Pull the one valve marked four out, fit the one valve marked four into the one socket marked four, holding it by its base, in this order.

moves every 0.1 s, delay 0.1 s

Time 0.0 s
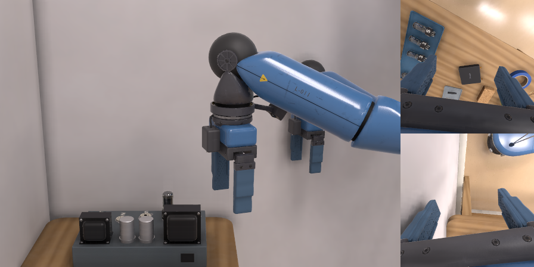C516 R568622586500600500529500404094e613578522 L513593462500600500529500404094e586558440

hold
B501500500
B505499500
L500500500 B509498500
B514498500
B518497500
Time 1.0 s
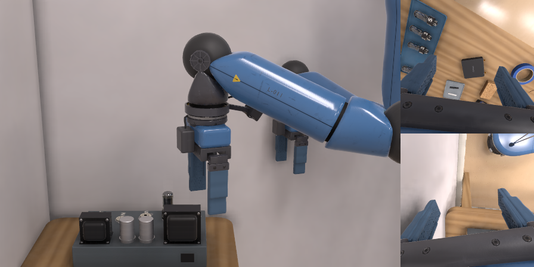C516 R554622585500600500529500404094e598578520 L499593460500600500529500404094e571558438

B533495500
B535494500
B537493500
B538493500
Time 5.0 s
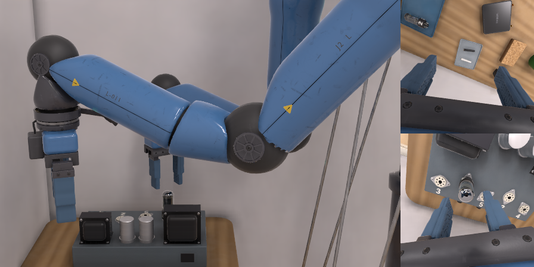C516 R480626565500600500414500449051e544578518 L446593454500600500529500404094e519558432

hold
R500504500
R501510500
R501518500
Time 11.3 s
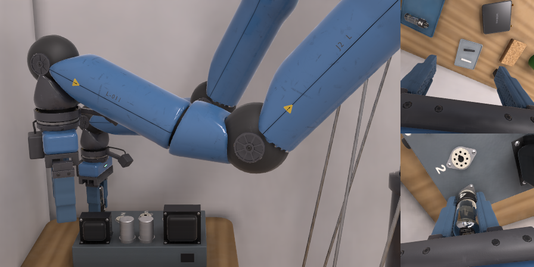C516 R437645570500600500475500403031e507569536 L446593454500600500529500404094e519558432

hold
R500504500
R500507500
R500509500
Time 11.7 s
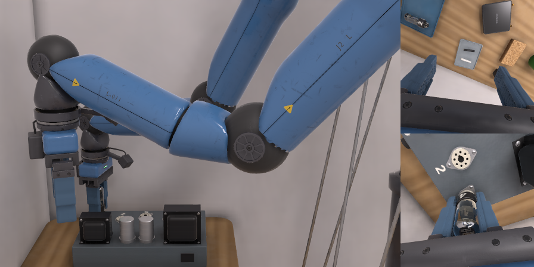C516 R437645570500600500475500403031e507568536 L446593454500600500529500404094e519558432

R500511500
R500513500
R500516500
hold
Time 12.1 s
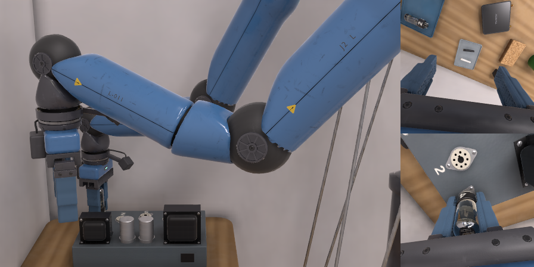C516 R437647570500600500475500403031e506568536 L447593453500600500529500404094e519558432

hold
R500507500
R500503500
R500500500
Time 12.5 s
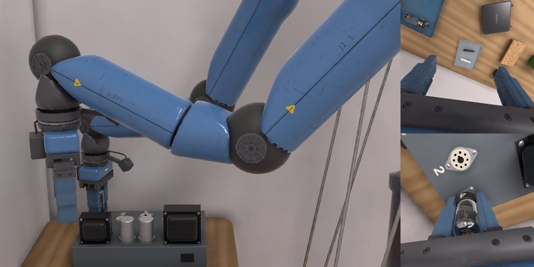C516 R437647570500600500475500403031e507568536 L446593454500600500529500404094e519558432

R500497500
R500496500
hold
hold
R500497500500500500519
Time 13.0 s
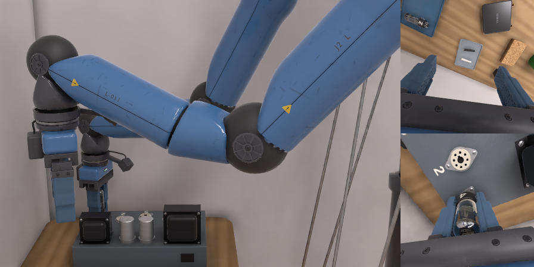C516 R437647570500600500475500403031e507569536 L446593454500600500529500404094e519558432

R500498500
hold
hold
hold
hold
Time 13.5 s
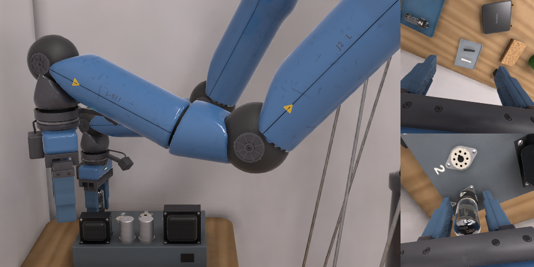C516 R437647570500600500475500403050e507568536 L446593454500600500529500404094e519558432

hold
hold
R501495500
R501487500500500500540
R500477500500500500540
